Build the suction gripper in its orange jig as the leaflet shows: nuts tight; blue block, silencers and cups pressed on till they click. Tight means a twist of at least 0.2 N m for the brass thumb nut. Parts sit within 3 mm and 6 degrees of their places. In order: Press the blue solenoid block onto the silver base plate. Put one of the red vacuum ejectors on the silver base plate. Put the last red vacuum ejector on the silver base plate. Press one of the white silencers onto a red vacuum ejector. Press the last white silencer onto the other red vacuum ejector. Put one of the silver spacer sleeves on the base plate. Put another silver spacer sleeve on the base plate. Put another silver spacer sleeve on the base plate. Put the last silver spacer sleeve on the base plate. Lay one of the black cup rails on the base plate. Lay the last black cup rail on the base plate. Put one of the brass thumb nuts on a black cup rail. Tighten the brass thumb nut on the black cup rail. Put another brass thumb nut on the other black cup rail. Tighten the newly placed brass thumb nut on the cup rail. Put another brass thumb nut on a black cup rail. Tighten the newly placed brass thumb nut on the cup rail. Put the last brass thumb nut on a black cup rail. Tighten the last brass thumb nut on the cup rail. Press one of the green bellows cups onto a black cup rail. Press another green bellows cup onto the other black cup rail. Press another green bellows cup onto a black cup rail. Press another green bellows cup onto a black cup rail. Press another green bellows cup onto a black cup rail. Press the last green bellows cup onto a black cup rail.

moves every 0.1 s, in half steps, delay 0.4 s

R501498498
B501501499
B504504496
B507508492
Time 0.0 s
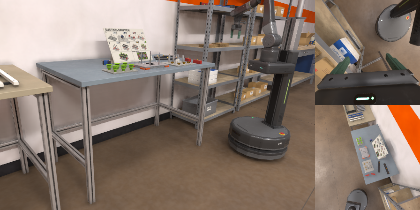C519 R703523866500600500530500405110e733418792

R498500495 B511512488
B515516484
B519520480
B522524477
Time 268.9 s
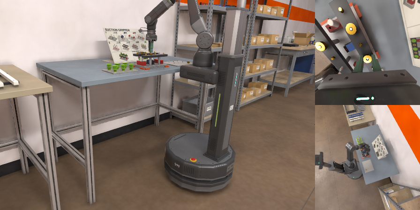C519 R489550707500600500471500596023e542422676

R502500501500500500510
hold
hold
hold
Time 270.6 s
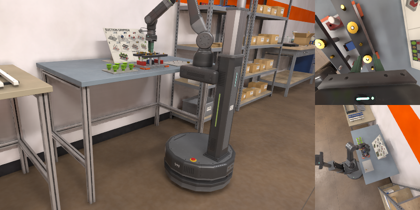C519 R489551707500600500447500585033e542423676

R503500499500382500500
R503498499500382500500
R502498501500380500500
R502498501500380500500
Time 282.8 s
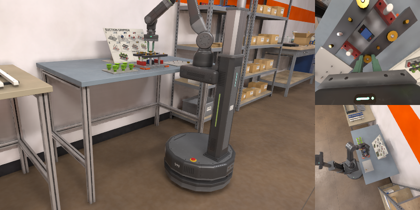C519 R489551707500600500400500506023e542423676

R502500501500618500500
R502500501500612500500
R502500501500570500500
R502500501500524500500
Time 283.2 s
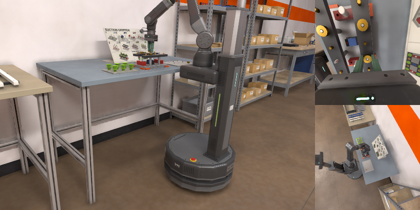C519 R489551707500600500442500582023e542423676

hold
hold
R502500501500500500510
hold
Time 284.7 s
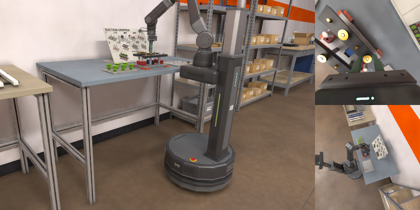C519 R489551707500600500478500597033e542423676

R503498499500380500500
R502498501500380500500
R502498501500382500500
R502500501500382500500
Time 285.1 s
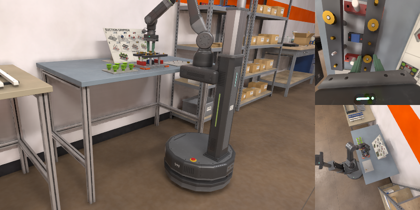C519 R489551707500600500410500544033e542423676

R503500499500382500500
R503498499500382500500
R503498499500380500500
R500500500500380500500
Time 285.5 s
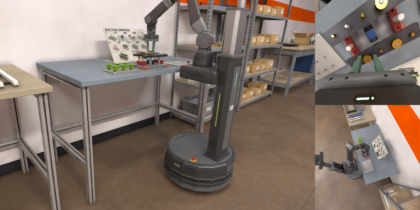C519 R489551707500600500410500457033e542423676

R500500500502382501500
R502498501502382501500
R503498499500380500500
R503498499500380500500
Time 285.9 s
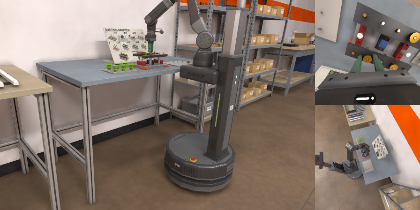C519 R489551707500600500477500403033e542423676

R502500501500382500500
R502500501500382500500
R503498499500382500500
R503498499502382501500
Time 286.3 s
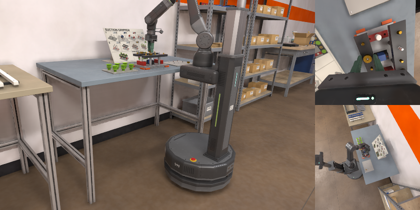C519 R489551707500600500562500421033e542423676

R503498499502380501500
R502500501500380500500
R502500501500382500500
R500500500500408500500
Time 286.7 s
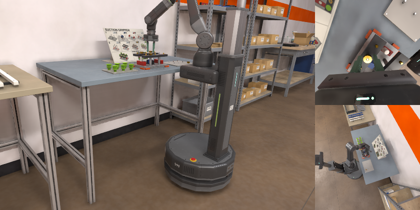C519 R489551707500600500600500498033e542423676

R501498498500456500500
hold
hold
R503498499500500500500
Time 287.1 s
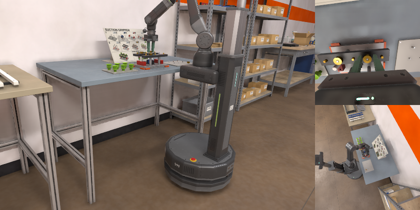C519 R489551707500600500564500577033e542423676

hold
R502500501500500500467
R502500501
hold
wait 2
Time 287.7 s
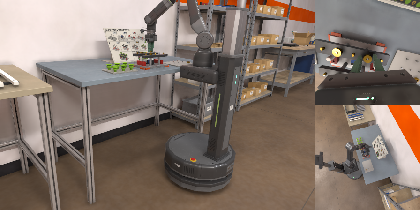C519 R489551707500600500547500588033e542423676

hold
R503498499499526502500
R503498499499574502500
R503498499500608500500
R503498499500618500500
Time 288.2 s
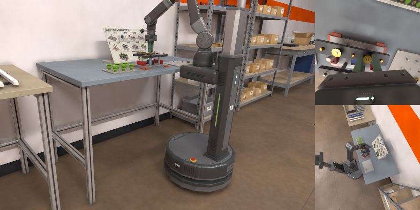C519 R489551707500600500547500588025e542423676

R503498499500618500500
R503498499500618500500
R503498499500618500500
R503498499500620500500
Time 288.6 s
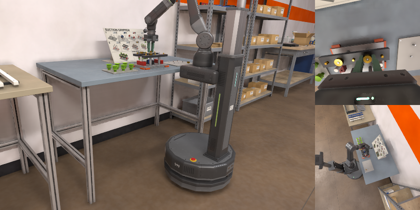C519 R489551707500600500582500557025e542423676

R503498499500620500500
R501498498499618502500
R500498500499618502500
R500498500500620500500
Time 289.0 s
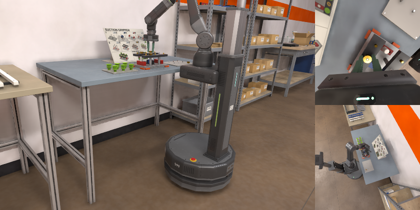C519 R489551707500600500596500472025e542423676

R500498500500620500500
R500498500500618500500
R500498500499618502500
R500498500499618502500
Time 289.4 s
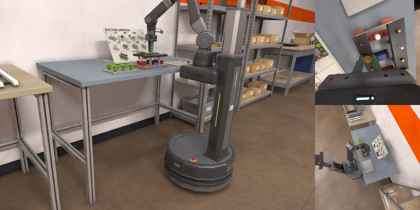C519 R489551707500600500538500407025e542423676

R502498501500620500500
R502498501500620500500
R502498501500618500500
R502498501500618500500
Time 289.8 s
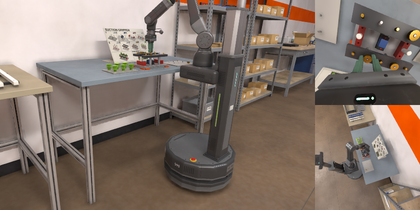C519 R489551707500600500451500413025e542423676

R502498501500620500500
R502498501500620500500
R502498501500618500500
R502498501500618500500
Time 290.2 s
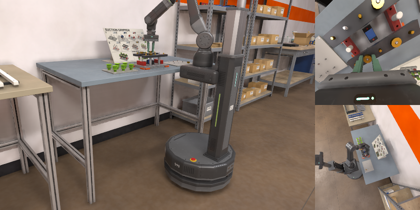C519 R489551707500600500401500483025e542423676

R502498501500618500500
R502498501500618500500
R502498501500592500500
R502498501500546500500
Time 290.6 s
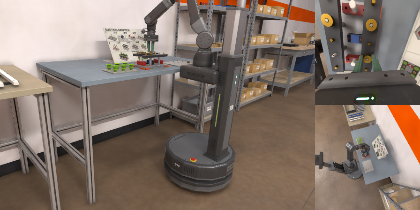C519 R489551707500600500425500567025e542423676

hold
hold
R503498499500500500510
R503498499500500500508
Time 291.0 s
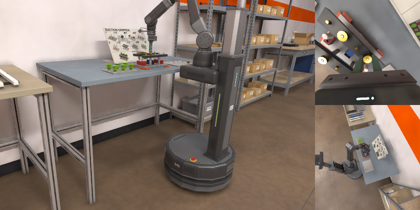C519 R489551707500600500497500600025e542423676

hold
hold
R502500501500492500500
R502500501500454500500
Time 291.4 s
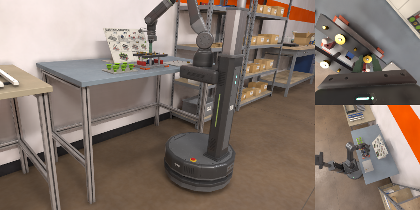C519 R489551707500600500503500600025e542423676

R502500501500412500500
R503498499500394500500
R503498499500390500500
R503498499500388500500
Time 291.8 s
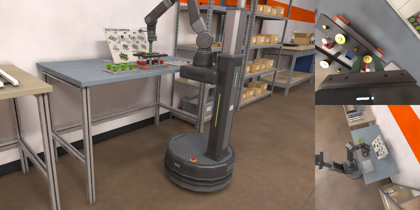C519 R489551707500600500501500600033e542423676

R503500499500390500500
R502500501500390500500
R502498501500390500500
R502498501500390500500
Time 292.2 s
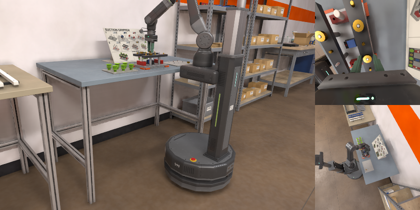C519 R489551707500600500434500575033e542423676

R501498498500390500500
R501500498500390500500
R503500499500390500500
R502500501500390500500
